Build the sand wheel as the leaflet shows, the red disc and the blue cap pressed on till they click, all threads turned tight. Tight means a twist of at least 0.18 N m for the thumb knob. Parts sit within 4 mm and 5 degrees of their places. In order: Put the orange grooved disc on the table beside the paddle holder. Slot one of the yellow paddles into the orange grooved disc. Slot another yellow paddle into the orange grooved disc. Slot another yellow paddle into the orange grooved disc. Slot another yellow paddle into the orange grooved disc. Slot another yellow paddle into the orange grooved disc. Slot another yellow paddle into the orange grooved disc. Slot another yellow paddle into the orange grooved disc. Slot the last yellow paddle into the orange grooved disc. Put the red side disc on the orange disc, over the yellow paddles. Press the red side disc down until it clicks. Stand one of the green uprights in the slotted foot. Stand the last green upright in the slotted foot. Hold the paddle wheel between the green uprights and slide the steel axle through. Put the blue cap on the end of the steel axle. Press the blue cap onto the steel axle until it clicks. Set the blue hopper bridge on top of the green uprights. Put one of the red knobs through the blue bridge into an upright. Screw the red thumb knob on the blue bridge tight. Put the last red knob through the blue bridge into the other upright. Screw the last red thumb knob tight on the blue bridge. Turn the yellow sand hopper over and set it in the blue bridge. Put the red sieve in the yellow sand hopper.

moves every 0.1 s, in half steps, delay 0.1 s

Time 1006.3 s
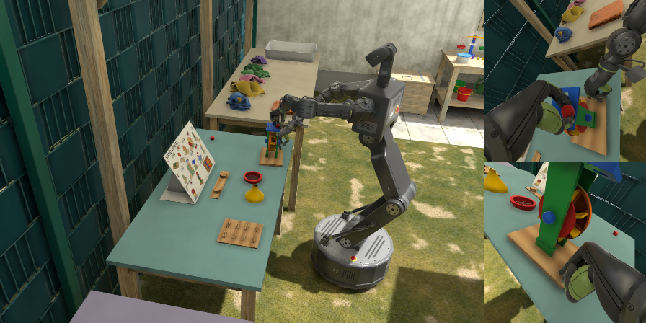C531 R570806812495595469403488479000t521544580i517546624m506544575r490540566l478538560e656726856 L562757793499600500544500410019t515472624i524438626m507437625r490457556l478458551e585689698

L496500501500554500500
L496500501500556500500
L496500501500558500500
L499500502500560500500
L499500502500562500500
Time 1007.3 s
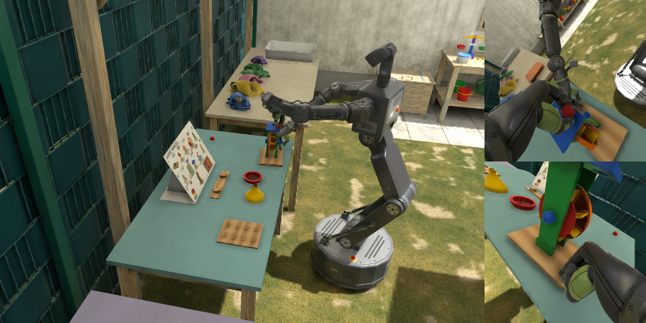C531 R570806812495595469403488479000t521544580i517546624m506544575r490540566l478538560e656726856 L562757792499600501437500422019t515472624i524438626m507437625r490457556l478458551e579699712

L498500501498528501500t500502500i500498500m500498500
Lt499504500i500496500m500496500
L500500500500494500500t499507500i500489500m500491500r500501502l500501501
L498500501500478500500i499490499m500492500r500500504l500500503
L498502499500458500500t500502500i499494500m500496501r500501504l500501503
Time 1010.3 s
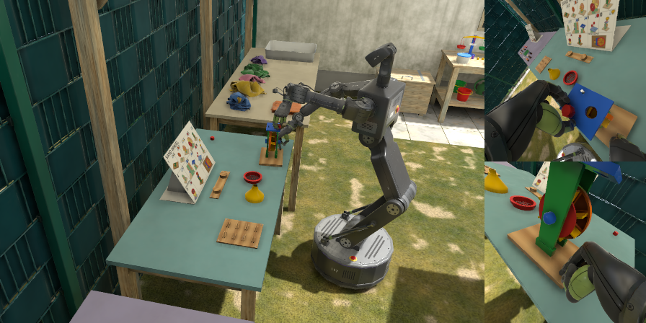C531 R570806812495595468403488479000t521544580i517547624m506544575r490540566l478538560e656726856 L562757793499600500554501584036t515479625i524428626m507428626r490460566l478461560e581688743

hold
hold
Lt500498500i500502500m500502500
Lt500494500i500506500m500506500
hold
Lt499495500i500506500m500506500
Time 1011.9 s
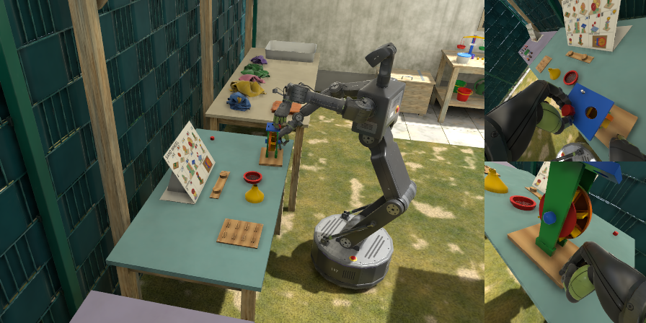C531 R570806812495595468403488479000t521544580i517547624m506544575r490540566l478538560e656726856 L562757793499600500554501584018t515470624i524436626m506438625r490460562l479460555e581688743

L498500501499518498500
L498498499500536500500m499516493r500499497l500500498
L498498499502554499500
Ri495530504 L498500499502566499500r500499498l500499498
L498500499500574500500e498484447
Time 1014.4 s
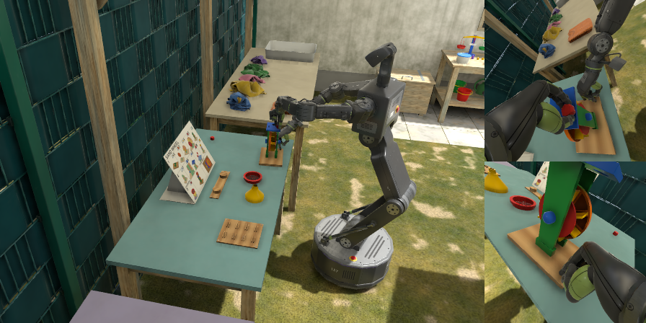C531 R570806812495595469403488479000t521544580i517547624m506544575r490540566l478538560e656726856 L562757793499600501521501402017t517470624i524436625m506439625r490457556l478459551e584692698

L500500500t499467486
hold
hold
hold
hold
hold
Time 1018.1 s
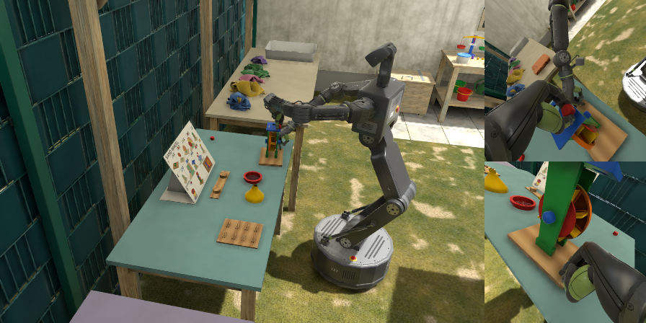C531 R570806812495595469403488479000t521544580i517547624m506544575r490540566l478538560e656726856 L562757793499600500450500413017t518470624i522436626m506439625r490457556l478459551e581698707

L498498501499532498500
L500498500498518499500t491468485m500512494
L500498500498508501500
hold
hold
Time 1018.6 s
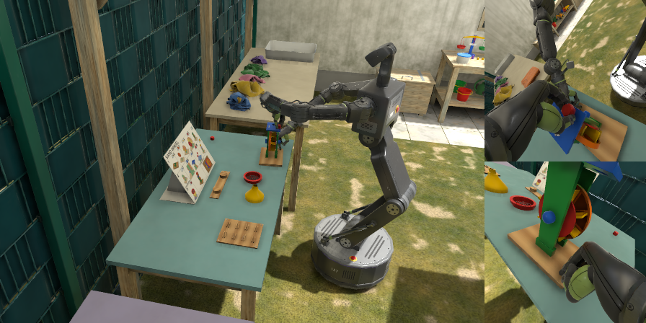C531 R570806812495595468403488479000t521544580i517547624m506544575r490540566l478538560e656726856 L562757793499600500435500424017t519470624i522436626m505440625r490457556l478459551e579700713

Lt489468485
hold
hold
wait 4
L500498500500510500500
L500496500500516500500
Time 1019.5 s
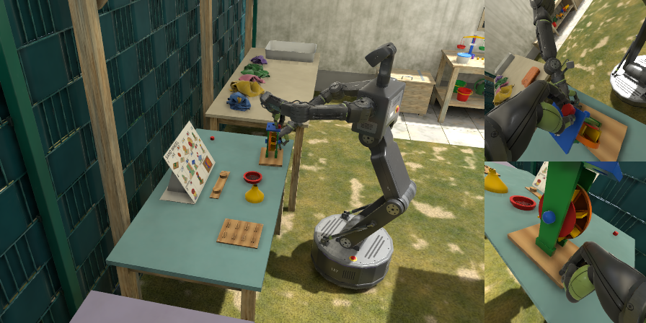C531 R570806812495595468403488479000t521544580i517547624m506544575r490540566l478538560e656726856 L562757793499600500435500424017t519470624i522436626m505440625r490457556l478459551e579700713

L501496502500524500500e496498524
L501498502500530500500
L501498502500526500500
L500496500500520500500
hold
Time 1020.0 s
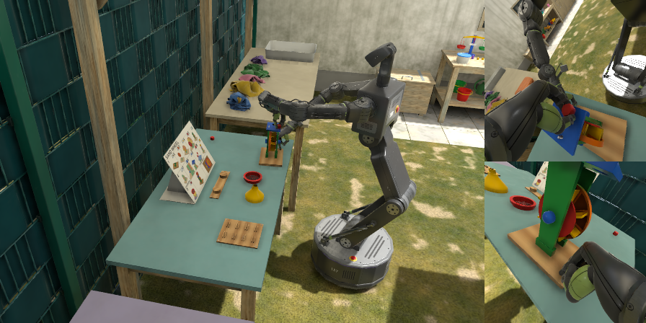C531 R570806812495595468403488479000t521544580i517546624m506544575r490540566l478538560e656726856 L562757793499600501422500437017t519470624i522436626m505440625r490457556l478459551e578700717

hold
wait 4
Ri495531504
hold
hold
hold
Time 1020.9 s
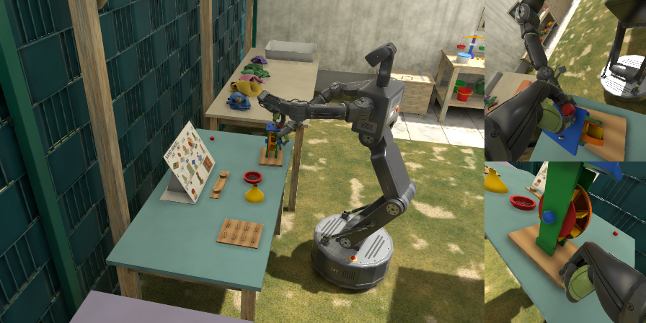C531 R570806812495595468403488479000t521544580i517547624m506544575r490540566l478538560e656726856 L562757793499600501420500440017t519470624i522436626m505440625r490457556l478459551e578701718

R504520501 Lt489472488i499518493m501511495
R504514501 L501496498500500500500t494488496i500508498m501504498
R502502501 Lt500501500i500499500m500499500
R502486506 Lt499503500i499497500m500497500
R501470520i497519501 Lt499504500i499496500m500495500
R506456538i501491499 Lt497508500i500493499m500489500r500501504l500501503
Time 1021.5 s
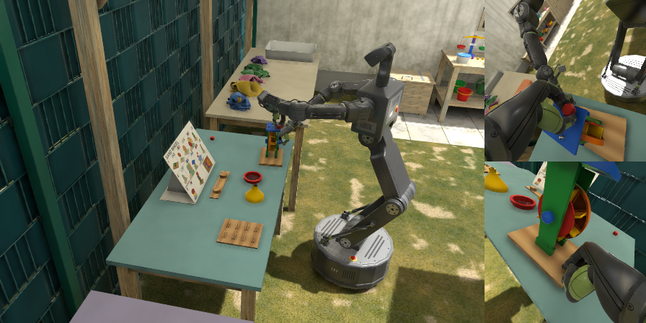C531 R570805813496595469403489478000t521544580i514569629m506544575r490540566l478538560e656724857 L561757793499600501420500439021t521472624i523433626m505439625r490457556l478459551e578700717

R512458544i503481497 Lt496506500i501493499m501488500
R512468538i503481497 L506496500i501498500r500502507l501502506
R508484521i502489497 L504484499m501498500
Ri501496499 L502470499t499500500m501502500r500499503l500500503
L502452499r500500502l500500502e501478504
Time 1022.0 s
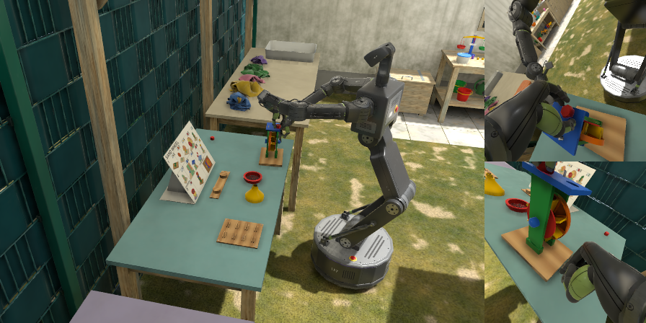C531 R571797822496595469403489478000t521544580i517550625m506544575r490540566l478538560e660719864 L562756793499600501420500440037t516479624i523427625m506426625r490459563l479461556e579700717

Ri500499500 L502442499r500500502l500500502e502472506
L504458501
hold
Lr500501501l501500501
hold
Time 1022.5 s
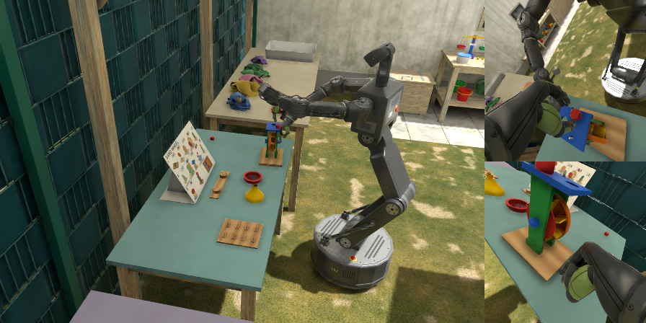C531 R571797822496595469403489478000t521544580i517548625m506544575r490540566l478538560e660719864 L562746792499600501420500440035t516478624i523428626m507428625r490459565l478461559e579695717

L502498499
hold
L506496500
R504496501
hold
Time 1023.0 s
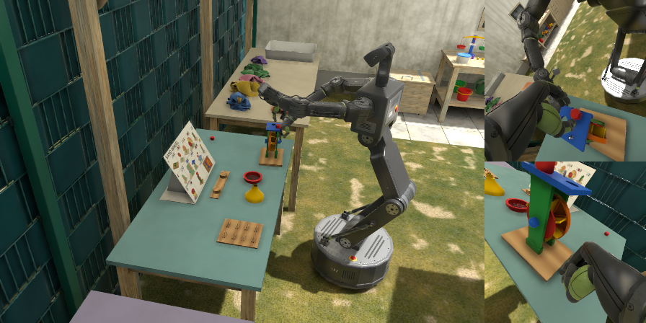C531 R571797822496595469403489478000t521544580i517548625m506544575r490540566l478538560e660719864 L562746792499600501420500440035t516478624i523428626m507428625r490460566l479461560e579695717

hold
R504498499
hold
Rt500500502i500503501
Rt499498517i499517504m500500511
Rt497481538i501532505m499511533
Rt495458541i502549500m499539547l501500500
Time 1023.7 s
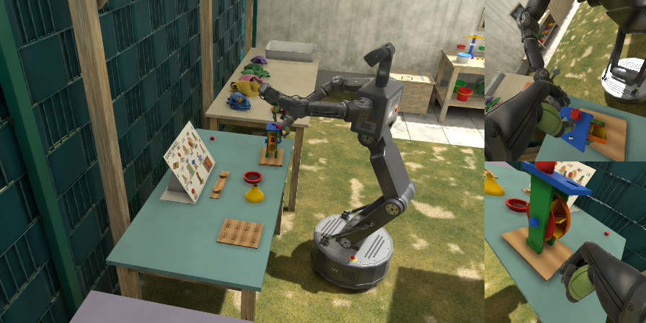C531 R571797822496595469403489478000t521544585i517553626m506543577r490540566l478538560e660719864 L562746792499600501420500440035t516478624i523428626m507428625r490460566l479461560e579695717

Rt496448525i506536498m501559537
Ri506526495m501546517
Rt499480497m501528502
hold
Rm500506500
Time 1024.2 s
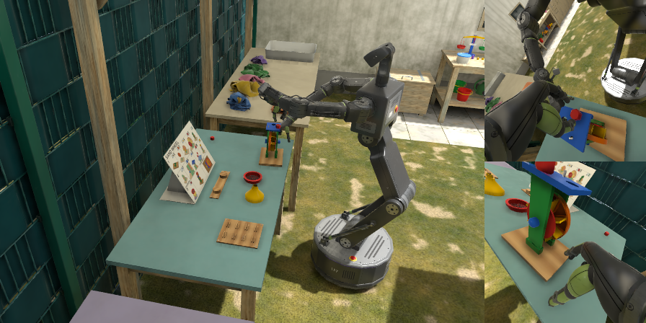C531 R571797822496595469403489478095t516491624i523601626m506601625r490540566l478538560e660719864 L562746792499600501420500440035t516478624i523428626m507428625r490460566l479461560e579695717

Rt500499500
hold
hold
hold
R512488515499498502500t500512502i500491500m500488500 L502492499502492499500
R524476535497496505500t500513502 L499484498504482499500
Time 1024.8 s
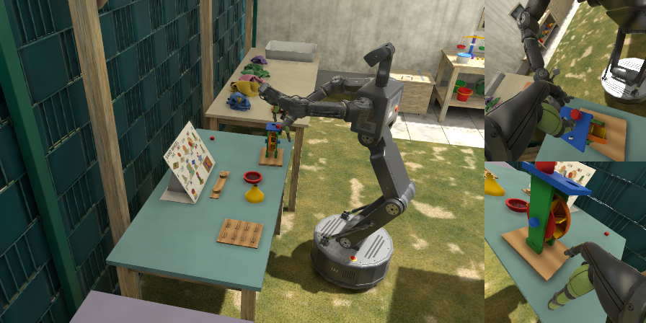C531 R571797822496595469403489478096t515487623i523602626m506607625r490540566l478538560e660719864 L562746792499600501420500440035t516478624i523428626m507428625r490460566l479461560e579695717

R539462560494494508500t500514501i500491499m500489500 L495474495505468497500
R550450580492490510500i501492499m500488500e574514567 L490468494507458494500
R558444592491490513500i501490500m500488500e584514566 L488462493509450494500
R558440594489490513500i500488500m500488500 L487460491511446493500
R556442593491488513500t500501498i500488500m500488500 L487460491511444493500e518490445
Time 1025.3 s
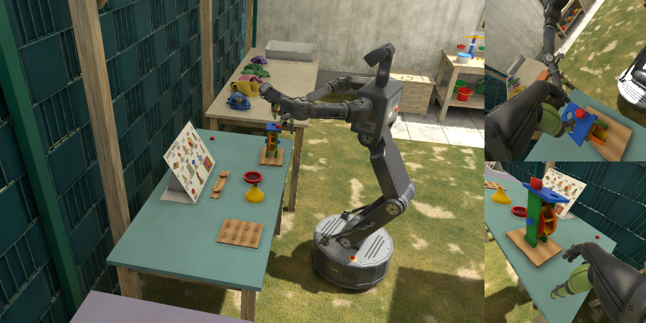C531 R581787839491593464406480473067t515505626i524587625m506587625r490540566l478538560e676720880 L559739791502600507443507418035t516478624i523428626m507428625r490460566l479461560e581694707

R552448587492488510500t500508499i500495500m500495500 L487460491511444493500e520488449
R540460566494492508500t500511500i500496500m500495500 L485460492511444495500e521490453
R528474542495496505500t500511500m500497500 L485462492511446493500e522490457
R513486519497498503500t500502500i500497500 L487460491511446493500
R504494507t500510499i499493499m500493498r500500498l501501498 L487460491511444493500
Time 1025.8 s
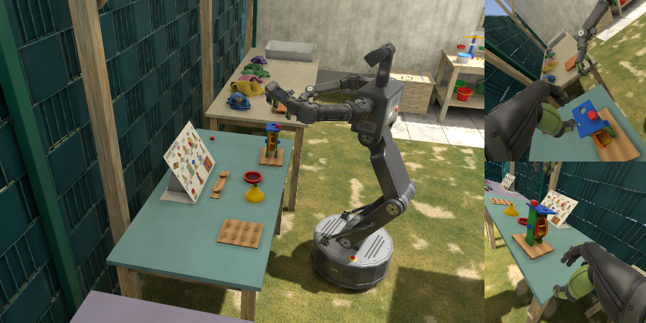C531 R592775859485589457411470467047t515514625i524576625m506576626r490540566l478538560e693723888 L555729790502598518493519402035t516478624i523428626m507428625r490460566l479461560e587691692

Rt500502500i500498500m500498500r500499500l500501500 L487460491511444493500
Rt500514498i499495499m500495498r500500499l500501498 L488460493511446493500
Rt500499500i500504500m501503501r500500501l500500501 L490462494511448493500
L490466494509452494500
Rm500504501 L493474496507462494500
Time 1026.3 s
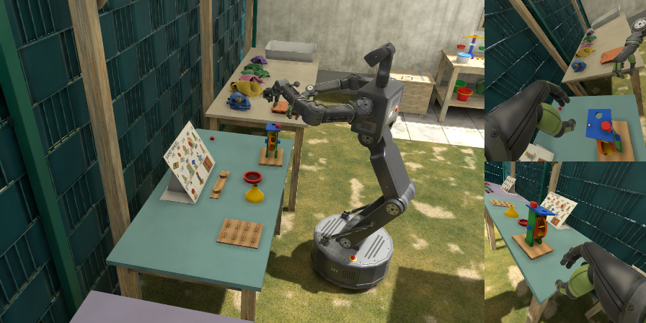C531 R592774860485589457411469467031t515524623i523570625m506571624r490540565l478539559e693723888 L550718788496596528543527414035t516478624i523428626m507428625r490460566l479461560e592689684

L497482497503476497500
L499490498502488499500
hold
hold
hold
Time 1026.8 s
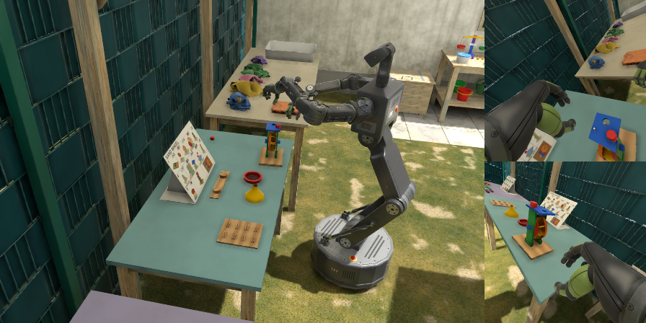C531 R592774860485589457411469467041t515519624i523575625m506575625r490540566l478539560e693723888 L549714787493595531560529425035t516478624i523428626m507428625r490460566l479461560e593688683

L504498501 B502500503
B506501510
B513503521
B520505533
B526507543
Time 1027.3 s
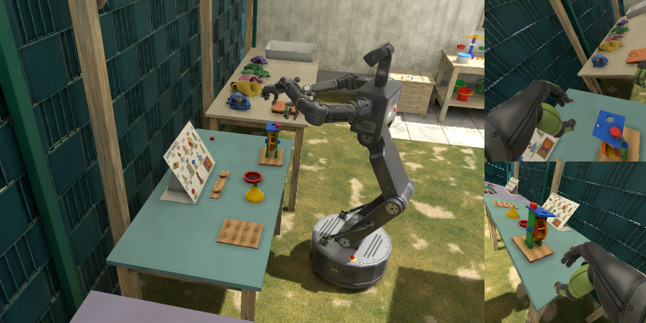C531 R586774857487589456412469463041t515519624i523575625m506575625r490540566l478539560e687723889 L545714782491595530563529428035t516478624i523428626m507428625r490460566l479461560e593688681

B532509552
B537511560
B540512567
B543513572
B545513576
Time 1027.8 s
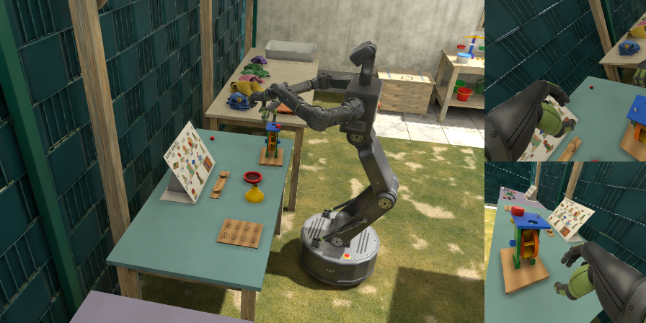C531 R548775835497589454423469445041t515519624i523575625m506575625r490540566l478539560e644723889 L525715754485595528577529443035t516478624i523428626m507428625r490460566l479461560e595688667

B546514578
B546514578
B546514576
B544513573
B541512568
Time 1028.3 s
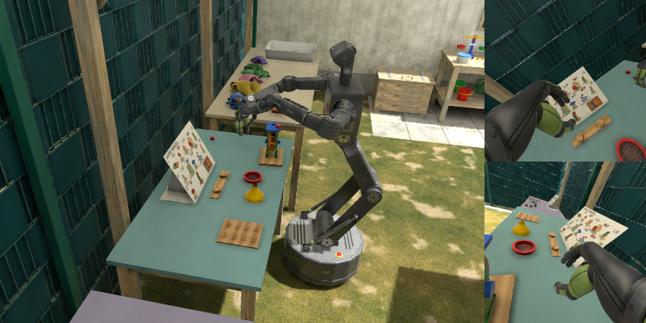C531 R509775796511589455442469425041t515519624i523575625m506575625r490540566l478539560e585723875 L511714711477595522590529468035t516478624i523428626m507428625r490460566l479461560e603688648

B537510562
B532509554
B527507546
B522506536
B515504525
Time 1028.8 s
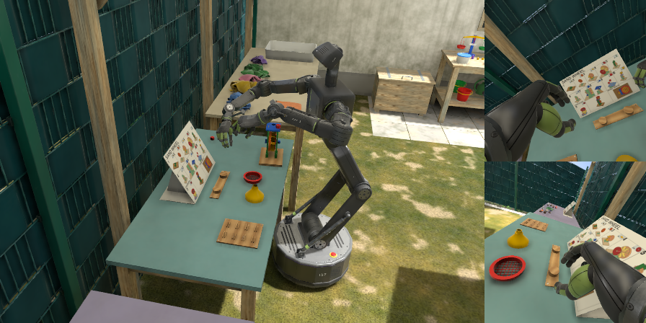C531 R489775761520589459459469414041t515519624i523575625m506575625r490540566l478539560e544723853 L509715678473595517595529488035t516478624i523428626m507428625r490460566l479461560e613688635

B508502513
hold
hold
hold
hold
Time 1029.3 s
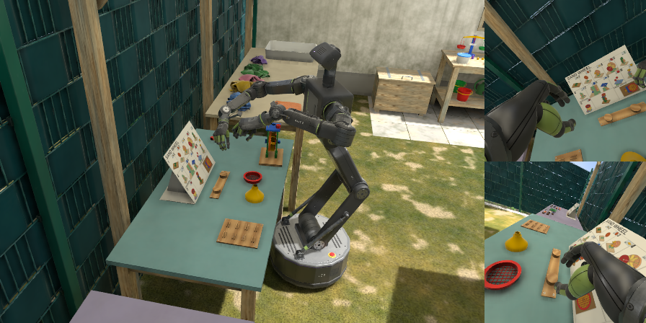C531 R487774755521589459462469413041t515519624i523575625m506575625r490540566l478539560e536723848 L509714673472595516595529491035t516478624i523428626m507428625r490460566l479461560e615688633

hold
hold
R502498501
hold
hold
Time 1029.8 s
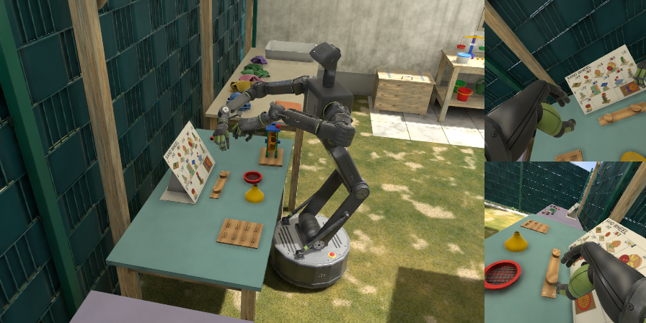C531 R486775755521589459462469413041t515519624i523575625m506575625r490540566l478539560e536723847 L509715673473595516595529491035t516478624i523428626m507428625r490460566l479461560e615688633

hold
R497502519502504501500
R490508540504508501500
R483514569509512502500
R477522593513518503500
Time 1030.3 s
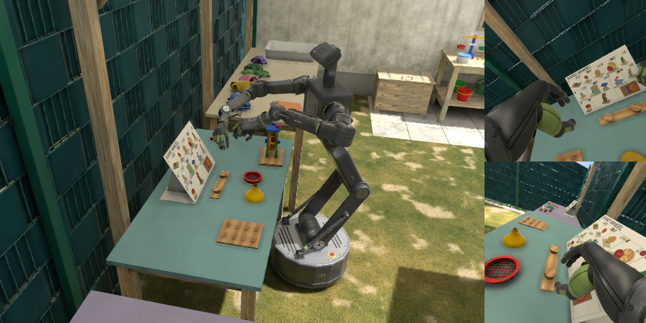C531 R485776760519590461459471414041t515519624i523575625m506575625r490540566l478539560e537723850 L509714673473595516595529491035t516478624i523428626m507428625r490460566l479461560e615688633

R473526609515522502500e521482546
R472528613517522502500
R470526614518522504500
R472528613518522504500
R472528613517522502500e518492528
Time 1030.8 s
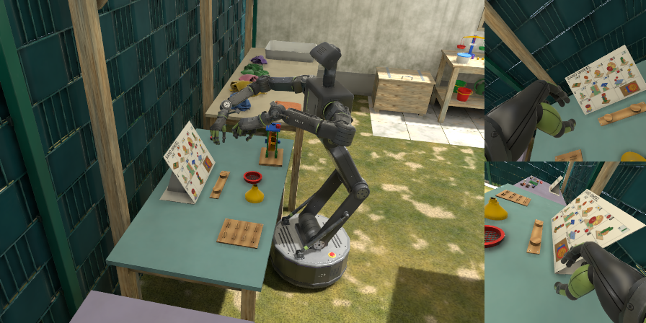C531 R476784791510595472442482420041t515519624i523575625m506575625r490540566l478539560e543719862 L509714673473595516595529491035t516478624i523428626m507428625r490460566l479461560e615688633

R470526612517522502500e514490521
R470526612516522504500e513494517
R470526612518522504500
R470528614517522502500
R472528611517522502500
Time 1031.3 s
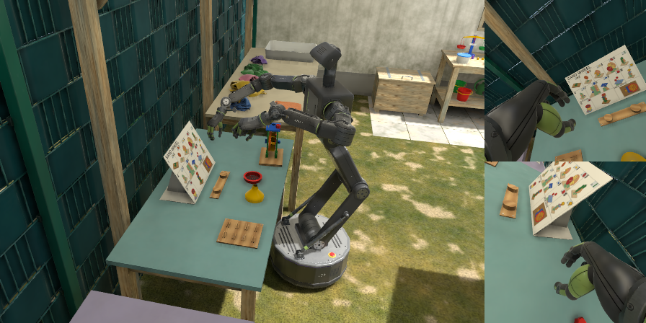C531 R467792822503599486427492432041t515519624i523575625m506575625r490540566l478539560e548718868 L509714673473595516595529491035t516478624i523428626m507428625r490460566l479461560e615687633

R473526607518522504500
R474524596516520504500
R482518573511514503500e493508489
R490510546507508502500
R494502522504504501500
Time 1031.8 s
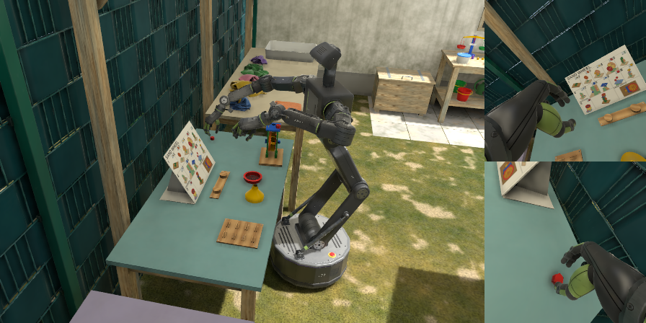C531 R460799847500600498416499445041t515519624i523575625m506575625r490540566l478539560e548721868 L509714673473595516595529491035t516478624i523428626m507428625r490460566l479461560e615688633

hold
hold
hold
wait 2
R501498498
hold
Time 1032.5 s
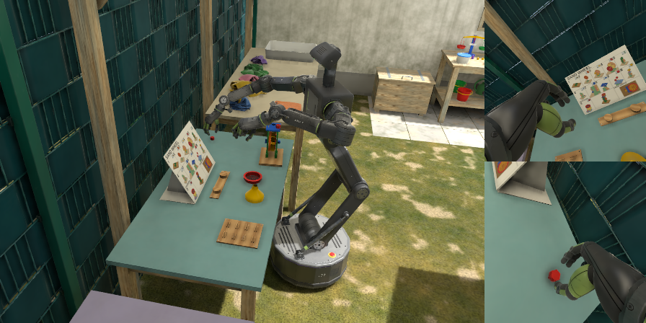C531 R460799849500600499416499446041t515519624i523575625m506575625r490540566l478539560e548721867 L509714673473595516595529491035t516478624i523428626m507428625r490460566l479461560e615688633

hold
hold
R502508499
R504522499
R504532499
R502536499501502502500
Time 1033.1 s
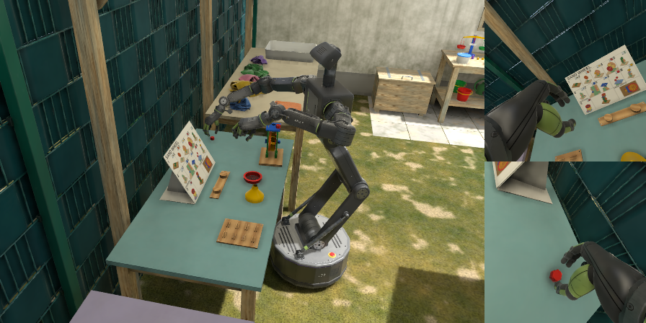C531 R460802849500600499416499446041t515519624i523575625m506575625r490540566l478539560e547723866 L509714673473595516595529491035t516478624i523428626m507428625r490460566l479461560e615688633

R502530499
R502520501
R502508501
hold
R502498499
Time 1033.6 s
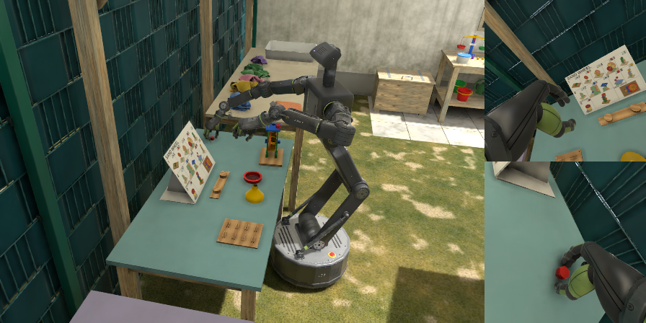C531 R460809849499600499415499447041t515519624i523575625m506575625r490540566l478539560e547728863 L509714673473595516595529491035t516478624i523428626m507428625r490460566l479461560e615688633

hold
Rt500505500i500496500m500495500
hold
Rm500495500
Rt500504500i500496500m500495500
Rt500504500m500495500
